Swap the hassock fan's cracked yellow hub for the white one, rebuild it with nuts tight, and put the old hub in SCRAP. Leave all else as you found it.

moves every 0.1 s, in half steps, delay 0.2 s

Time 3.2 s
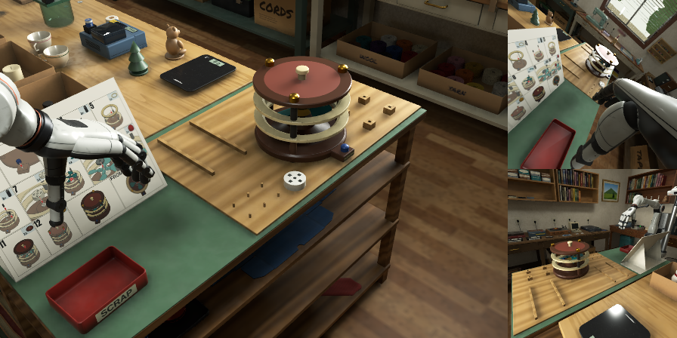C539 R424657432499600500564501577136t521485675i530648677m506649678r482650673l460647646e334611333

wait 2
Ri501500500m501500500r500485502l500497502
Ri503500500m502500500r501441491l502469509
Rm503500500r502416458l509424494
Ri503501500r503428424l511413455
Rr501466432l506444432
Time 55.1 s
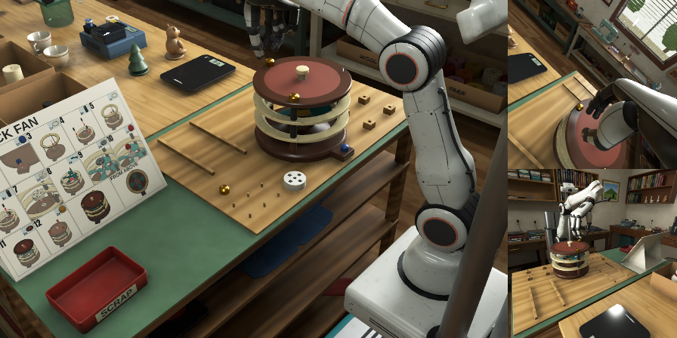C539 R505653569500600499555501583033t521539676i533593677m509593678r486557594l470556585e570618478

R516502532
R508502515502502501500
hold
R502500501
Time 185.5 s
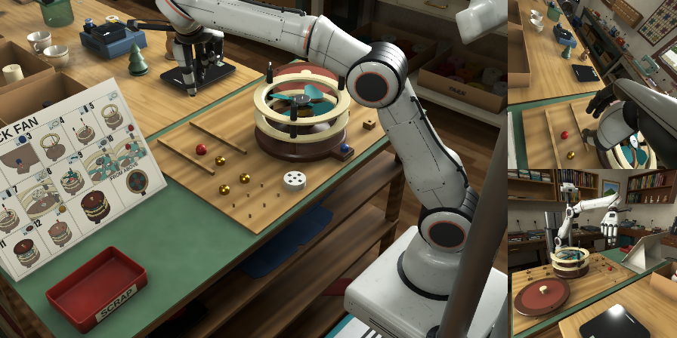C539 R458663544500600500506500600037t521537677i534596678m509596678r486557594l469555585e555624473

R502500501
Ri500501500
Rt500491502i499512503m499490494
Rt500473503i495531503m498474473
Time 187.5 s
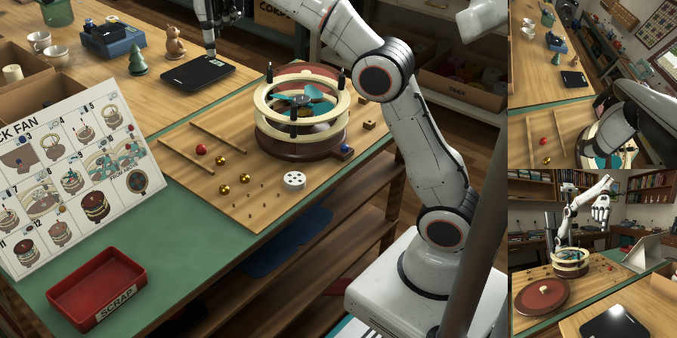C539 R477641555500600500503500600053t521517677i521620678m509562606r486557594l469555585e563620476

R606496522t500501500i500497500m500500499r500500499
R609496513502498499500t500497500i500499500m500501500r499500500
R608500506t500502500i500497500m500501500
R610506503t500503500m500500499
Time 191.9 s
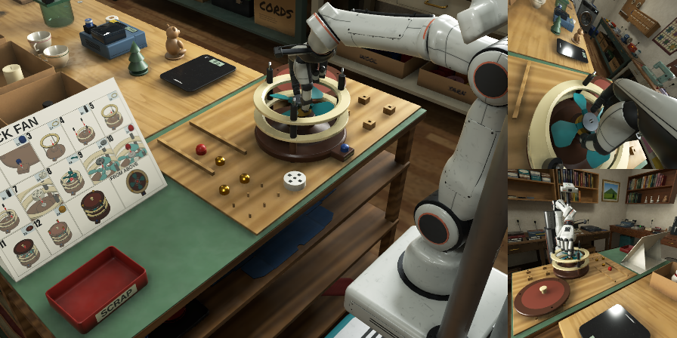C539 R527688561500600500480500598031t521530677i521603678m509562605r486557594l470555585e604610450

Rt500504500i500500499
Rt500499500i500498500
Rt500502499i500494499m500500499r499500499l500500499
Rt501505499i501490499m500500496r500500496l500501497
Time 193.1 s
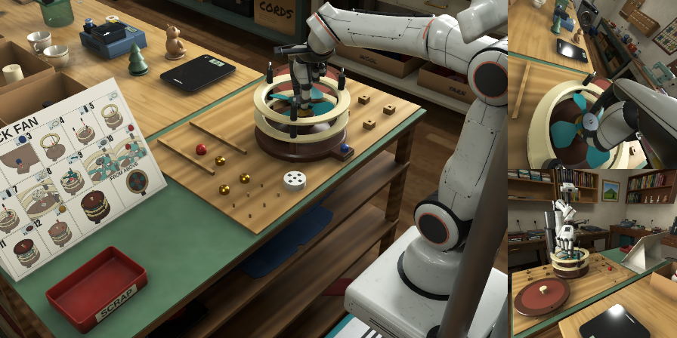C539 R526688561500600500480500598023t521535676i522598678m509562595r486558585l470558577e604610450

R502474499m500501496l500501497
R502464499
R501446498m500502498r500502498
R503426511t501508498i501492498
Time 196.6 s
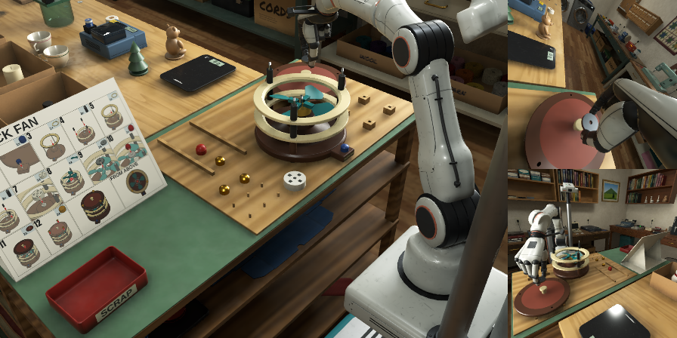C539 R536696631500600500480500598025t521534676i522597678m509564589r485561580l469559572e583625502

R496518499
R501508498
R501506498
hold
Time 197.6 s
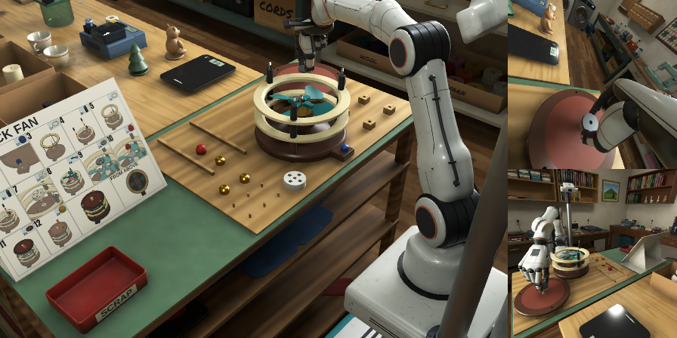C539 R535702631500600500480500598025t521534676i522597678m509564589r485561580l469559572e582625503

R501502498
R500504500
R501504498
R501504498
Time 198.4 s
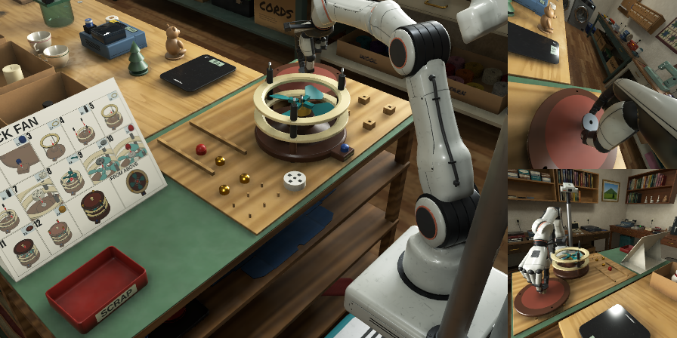C539 R535704631500600500480500598024t521535676i522597678m509564589r485561580l469559572e582625503

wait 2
Rt501505499i500496499
R501496498t500501500i500499500
Rt500499500i500501500
Rt500498500i500501500
Rt500498500i500502500
Rt500497500i500503500
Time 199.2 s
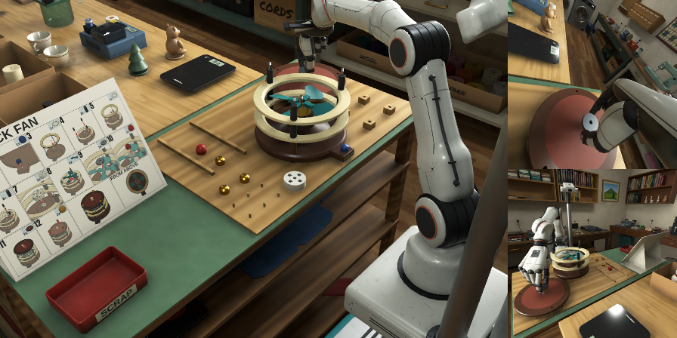C539 R535704631500600500480500598027t521533676i521598678m509564589r485561580l469559572e582625503

Rt500496500i500505500m500499505r500499502l501498503
Rt500496500m500498510r500499505l501496504
Ri500503500m500497511r500498505l501498507
Ri500502500m500499510r500498509l500499504
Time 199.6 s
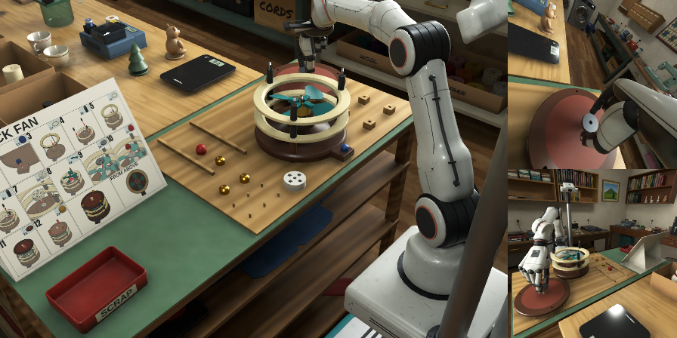C539 R535704631500600500480500598032t521530676i521602678m509563592r485560581l469558574e582625503

Rm500500506r500499506l501500503
Rm500501504r500501505l501500502
R501486498r500500503l501500502
R501460496l500500502
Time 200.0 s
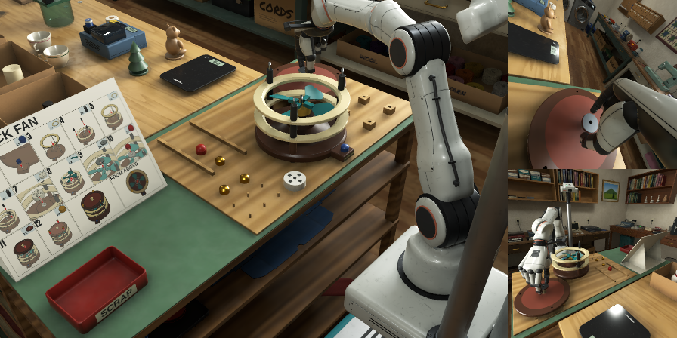C539 R535704631500600500480500598034t521528676i521605678m509561604r486558590l469556579e582625503

R501436482500504500500t500505500i500496500m500500501r500498503l501500504
R501428452502514501500t500510500i500490500
R500426427502522499500t500511500i500489500
R501426411502526499500t500510500i500489500l500500501
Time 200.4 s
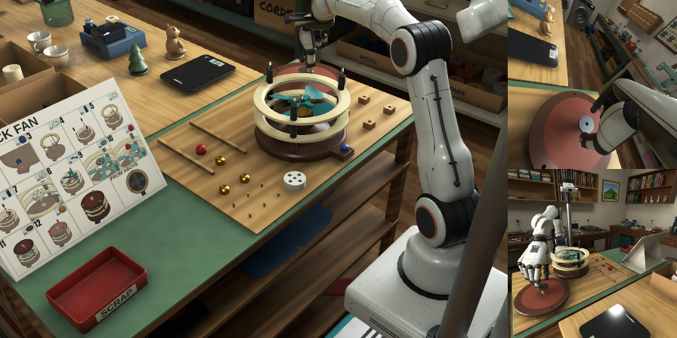C539 R535694628499600500483500599031t521530676i521603678m509562605r486557593l470556583e583622497

R501428402502530499500t500499500i500499500
R502434399501530498500t500503499i500496499m500500498r500500498l500500499
R501444396499530498500t500501500i500497500m499500500r501500500l501500500
R501454390499532498500r500500501
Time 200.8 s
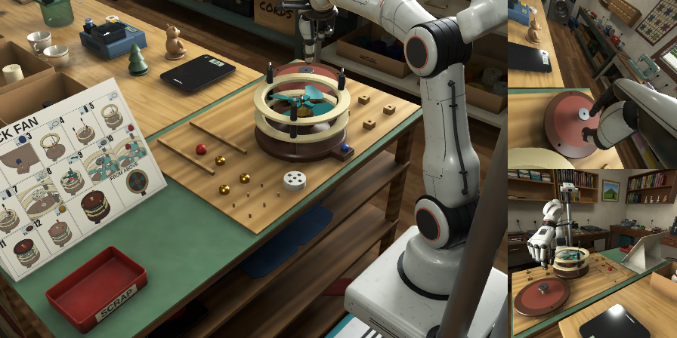C539 R535679609499600504504496600018t521539676i522594678m509562605r486557594l469556585e587614479

R502466386499530498500t500502501i500498501r500500501
R502478384499530498500t500503500i500498500
R500490384499530498500i500496499r500500499
R502500380499534498500t500501500i500498500
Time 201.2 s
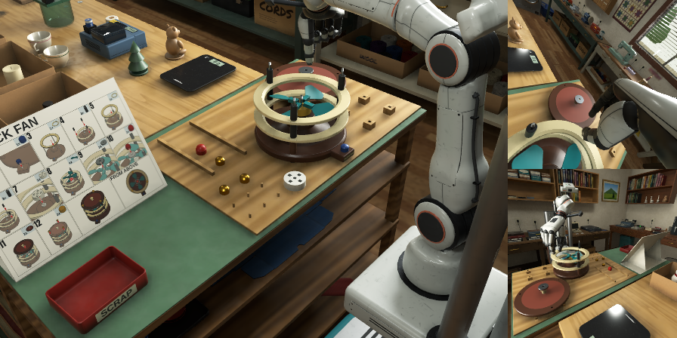C539 R535670585500600506527494596013t521542677i522591678m508561605r486557594l470556585e593610463

R503510390497532497500t500501500i500497500
R501518411497526497500t500505499i501495499m500500497r500501497l500500498
R500522442497518497500t500501500i500501500m500500501r499500500l500499500
R500522473495510496500i500502500r500500501l500500501
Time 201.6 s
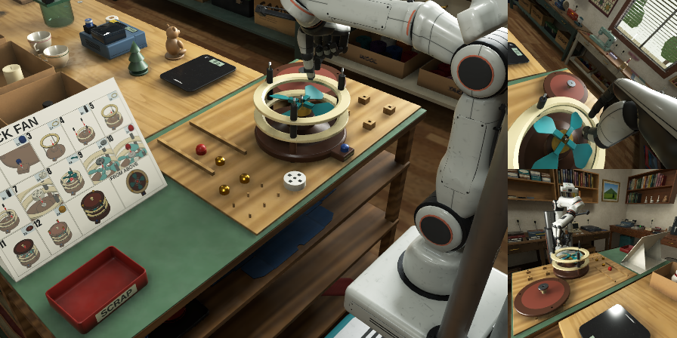C539 R535670561502600508549492587010t522544676i522588678m508561605r486557593l470556584e600610455

R500516492494504498500
R502508499
Rm499500500
hold
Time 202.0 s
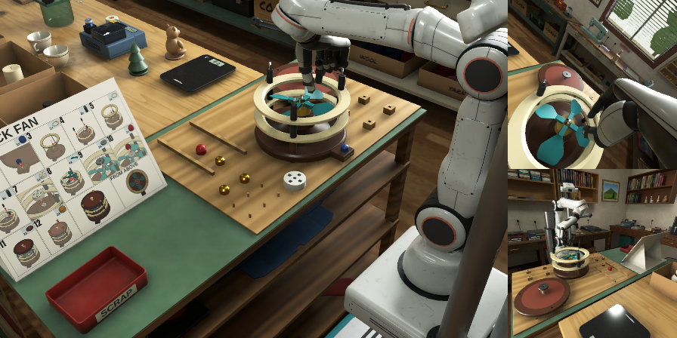C539 R535674555504600507554492584009t521545676i523588678m509561606r486557594l470555585e599610455

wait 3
R500500500i500501500
hold
R502500501m499500499
Ri501501500
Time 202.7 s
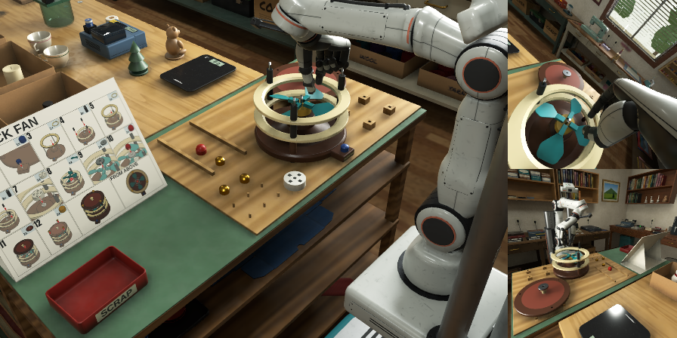C539 R535674555504600506554493584009t521545676i523588678m508562606r486557594l470556585e599610455

hold
R500502500m499500500
R498512501500502500500i501501500m499500500
R493524504i500501500m499500500
R490534505500502500500m499500500
R493540504500502500500m499500500
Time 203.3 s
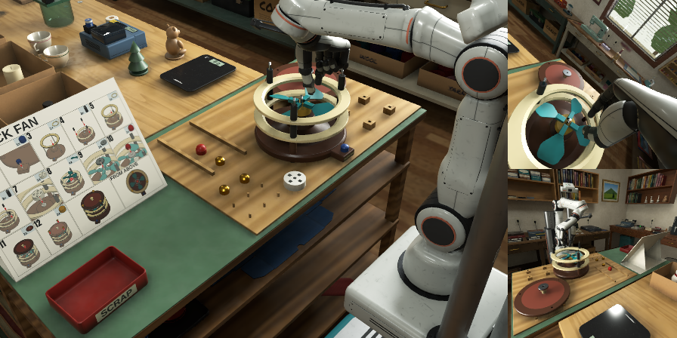C539 R535676556504600506555493583009t521545676i525588678m506562606r486557594l470556585e598610456

R498540501m499500500
R500538500i500501500m499500500
R500530500i501501500m498500500
R500524500
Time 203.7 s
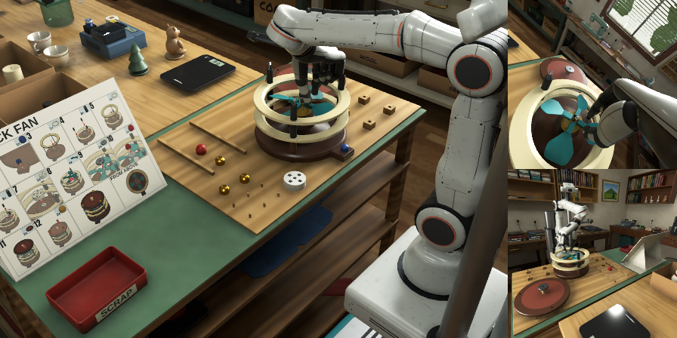C539 R533685557505600506556493583009t521545676i525588678m506562606r486557594l470556585e596610458

R502514499
R502506499i501501500m498499499
R502502501
Ri501501501m498499499
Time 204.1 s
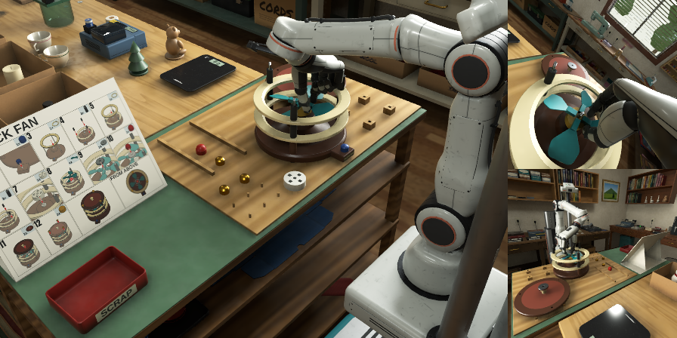C539 R533690556504600506556493583009t521545676i527587677m504562606r486557594l470556585e596610458

Rm498500500
Rt500501500i500504500
Rt500504500i501498500
Ri502493500m498500500
Rt500504500i502495500
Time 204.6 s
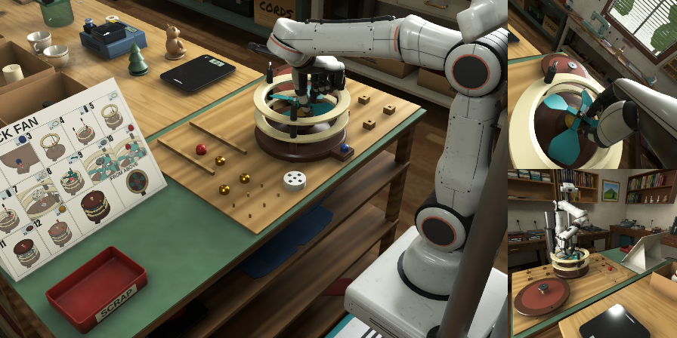C539 R533690557504600506556493583009t521545676i529588678m502562606r486557594l470556585e596610458

Rt500504500i500503500
Rt500504500
Rt499500500i499499499
Rt500502499i498494499m501500497r500500497l501500498
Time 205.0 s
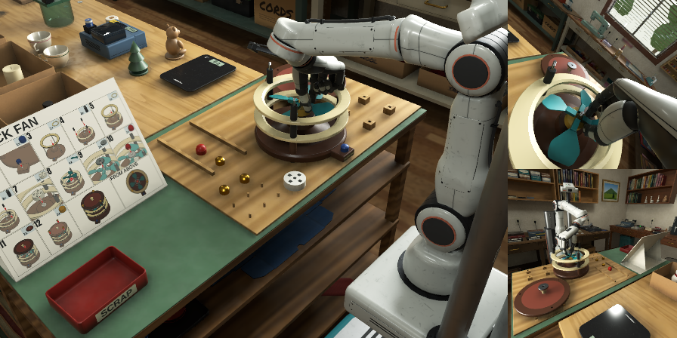C539 R534690557504600506556493583003t522550677i531587678m501562606r486557594l470556585e596610458

Rt500500499i497495499m503499495r500500496l501500496
Ri496496499m503499495r500500496
Ri496497499m503500495r500500496l500500496
Rt500501500m502500496r500501496l500501497
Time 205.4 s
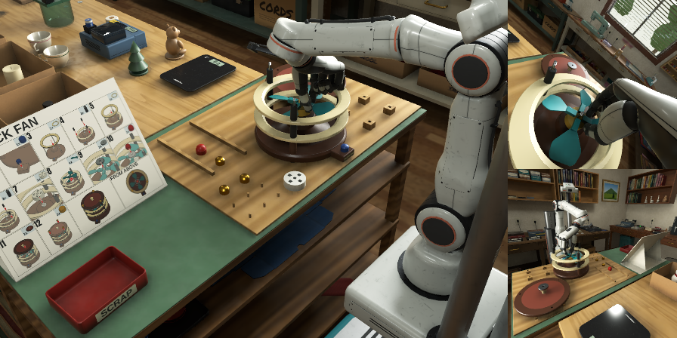C539 R533690557504600506556493583001t521551676i529585678m503561602r486557591l470556582e596610458

Ri498499500m502501497
Rm502501498l500501498
R502490499i498499500
R502480499r500501499
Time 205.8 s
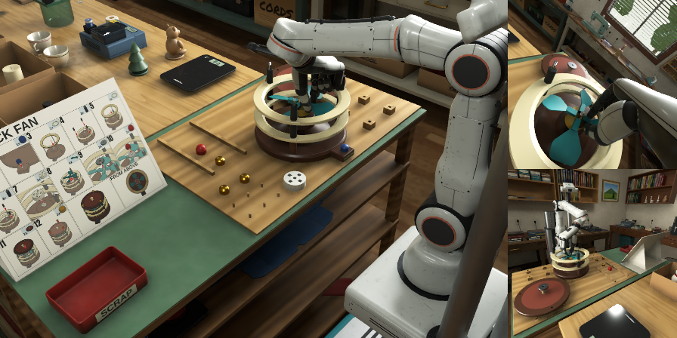C539 R533690557504600506556493583001t521550676i525584678m506562597r486558587l470557579e596610458

R500474500i499498499m501500500
R500472500t499502499
R502456501
R502434501500496500500i499498500m501500500
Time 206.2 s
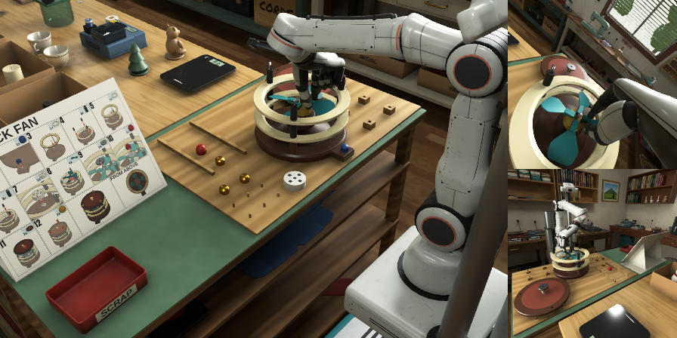C539 R533686557504600506556493583001t521550676i524584677m508562597r486559586l469557578e596610458

R507412504500482500500
R516402511499464498500
R538420536499452498500t500501500
R561452563501448498500
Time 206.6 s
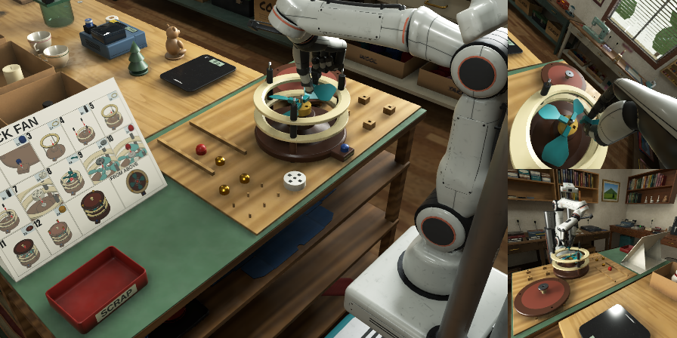C539 R534670557504600506547493588001t520551676i523584678m509562596r486559586l469557578e601610454

R577480579500448500500t499503500i500497499r499500499
R580498582502452501500t499504499i500496499m500500498r499500498l501500499
R579520581504458501500t500505499i501495499m500501497r500501497l501501498
R574540576504462501500t500505499i501494499m500501496r500501497l501501497
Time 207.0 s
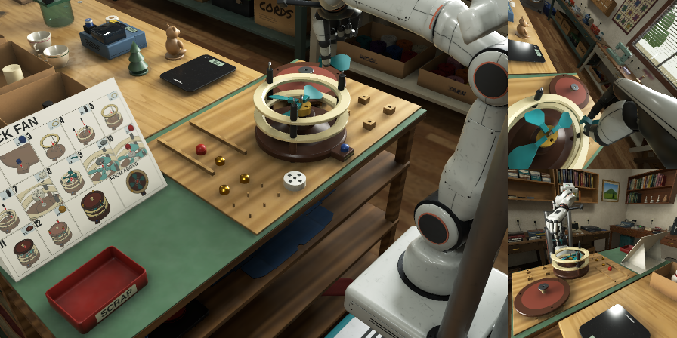C539 R547661571504600505509495599001t519551676i523583678m509562596r486559586l469557578e603610448

R564552566504462499500t500506499m500501497r500501497
R553554553504462499500m500500497r499501497l500501498
R547554547504464501500t501507498i501494498
R545558544504464501500t501507498
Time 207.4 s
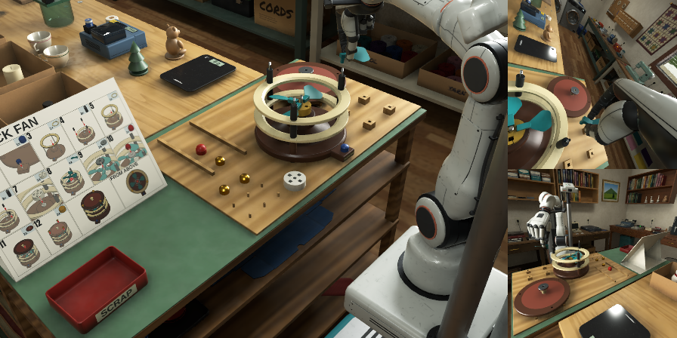C539 R562669587502600506478495597000t518551676i523582678m509563592r486559582l470558575e600610453

R545568544504464499500
R544574544502464501500
R545582546502462501500
R544582544502462501500
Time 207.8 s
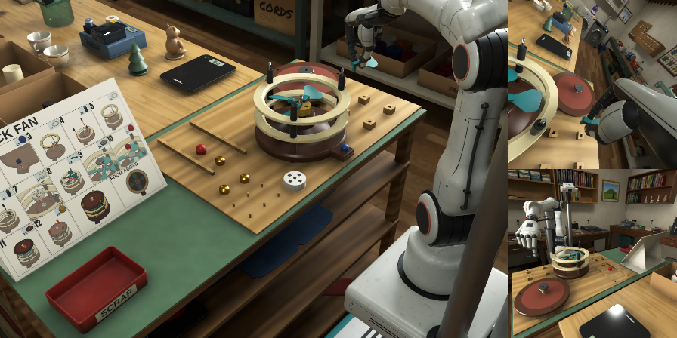C539 R571682597501600508451493587000t518551676i523582678m510563591r485560581l469559574e599610464

R538572536500468500500
R528554527500476500500
R516532515502486501500
R508516507502492501500
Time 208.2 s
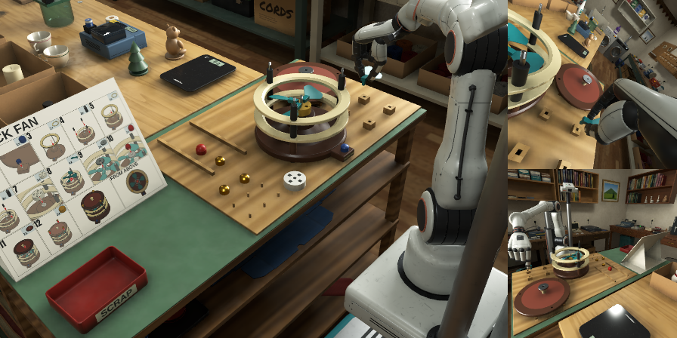C539 R580698606499600508430494571000t518551676i523582678m510563591r485560581l469559574e601614481

R503506503
R502502501t501504499i500496499
R501500498t502503499i500497499m500500502r500500501l501499501
Rm500500504r500499503l501499502
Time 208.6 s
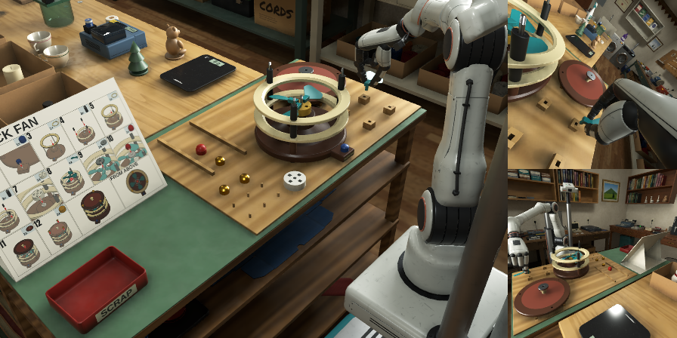C539 R581702608498600509426493567000t518551676i523582678m510563591r485560581l469559574e602615484

Rl501499503
Rm499499503r500499503
hold
hold
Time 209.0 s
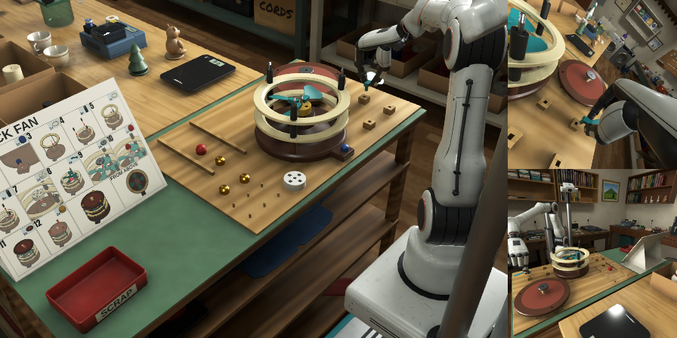C539 R581702608498600509426493567001t519551676i523582678m509563595r486559584l469558576e602614483

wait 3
R499498498
hold
Rm500500501r500500501l501499501
R501498498
hold
hold
R498506493507510498500
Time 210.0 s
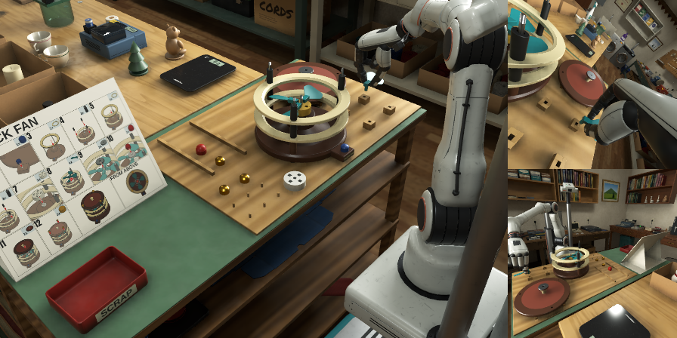C539 R581702607498600509426493567000t519551676i523582678m509562596r486558586l470557578e602614483

R494516486516522494500
R494518486516518494500
R498512493t500505499
R500510500i500495499m500501499r500501499l500501499
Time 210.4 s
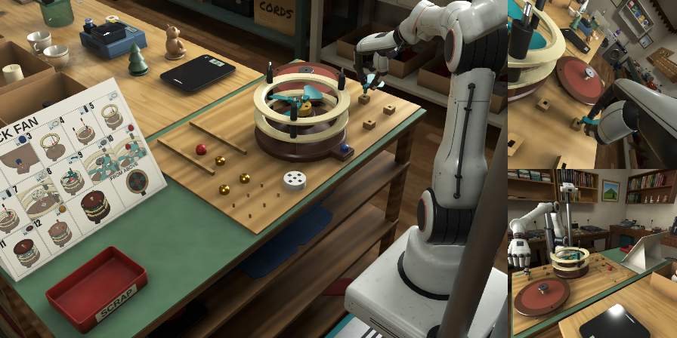C539 R581705606503599517434489574000t519551676i523582678m509562596r486558586l470557578e600612476

R499508502i500496499r500501498
R499506502t501504499i501497499
R499504502i501497499r500499500
R499504502m500500501r500500501l501499501
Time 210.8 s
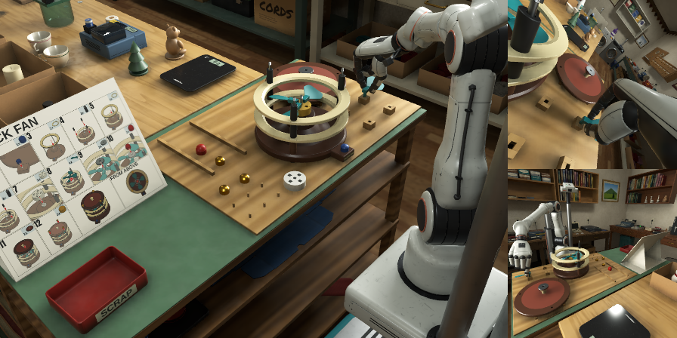C539 R581707606503598517434489574000t519551676i523582678m509563595r486559585l469558577e600612477

R500504500
hold
R501500498
hold
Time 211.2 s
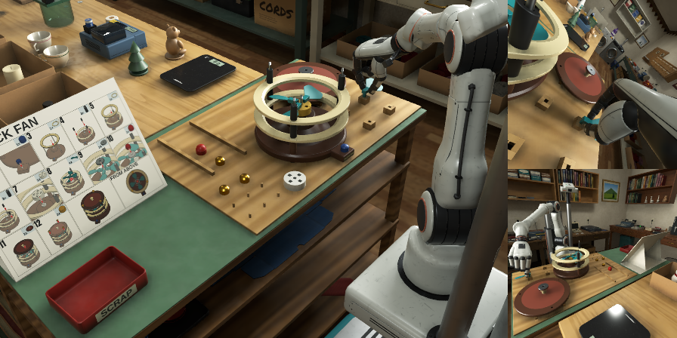C539 R581708607503598517434489574000t519551676i523582678m509563596r486559586l469557578e600613477

hold
hold
R501502498
R501506498
R501508498
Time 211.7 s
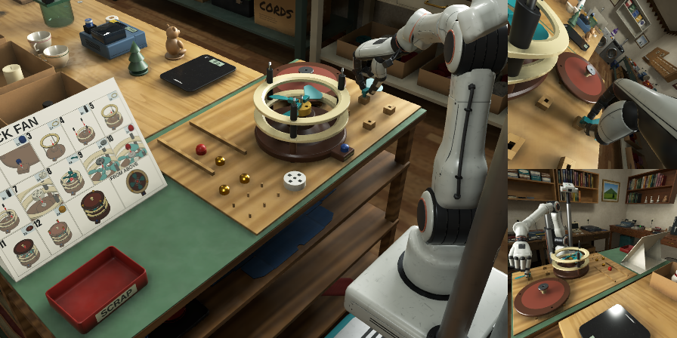C539 R581708607503598517434489574000t519551676i523582678m509563596r486559586l470557578e600613477

R501508498
R501508498
R501508498
R499506498
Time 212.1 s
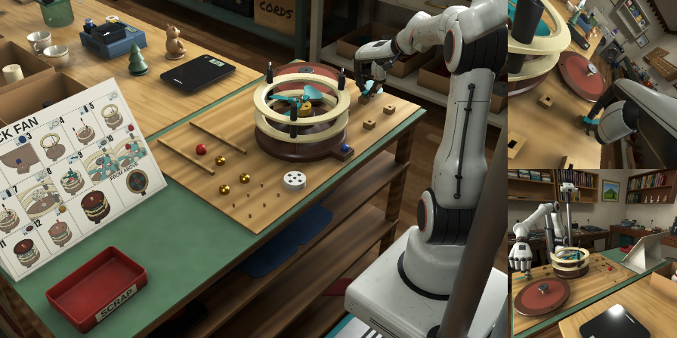C539 R581710607503598517434489574000t519551676i523582678m509563596r486559586l470557578e600613478

hold
hold
Rt501503499i500497499
Rt500501500i500499500
